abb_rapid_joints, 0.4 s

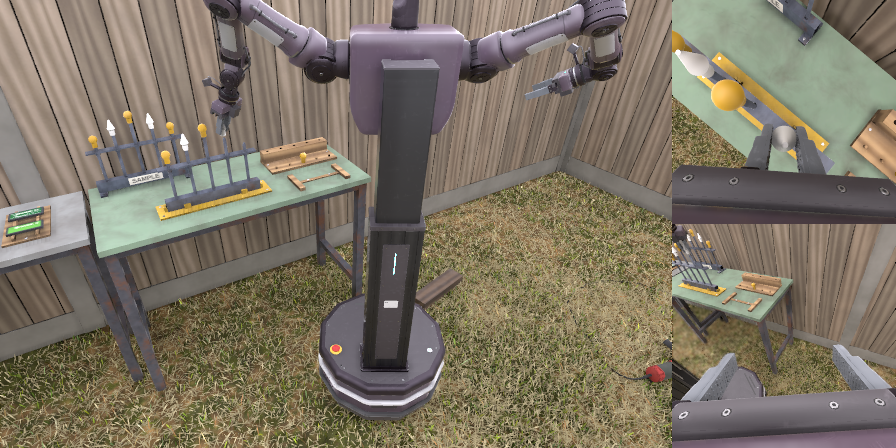R joints 46 136 -82 107 -8 78 -126, 264 -485 1184, 45 74 -49, 86 -52 0, 110. L joints 27 133 -65 124 -39 -5 -17, 247 596 1054, 16 34 -93, 91 -42 0, 25. Torso joints 829. Base. Camera -1188 164 1615, 83 1 -56, 1 -100 0
T_ROB_R: MoveAbsJ [45.7,136.0,-82.1,106.7,-7.8,77.5,-126.4], vmax, fine, tool0;
T_ROB_R: g_MoveTo 110.0;
T_ROB_L: MoveAbsJ [26.9,133.2,-64.7,123.9,-39.3,-4.5,-16.8], vmax, fine, tool0;
T_ROB_L: g_MoveTo 24.7;
Set_torso [828.5];
Set_base [0.0,0.0,0.0];

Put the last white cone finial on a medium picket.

T_ROB_L: MoveAbsJ [26.2,130.5,-66.6,122.9,-37.5,-6.5,-17.3], vmax, fine, tool0;
T_ROB_L: g_MoveTo 0.4;
Set_base [0.1,0.1,0.0];
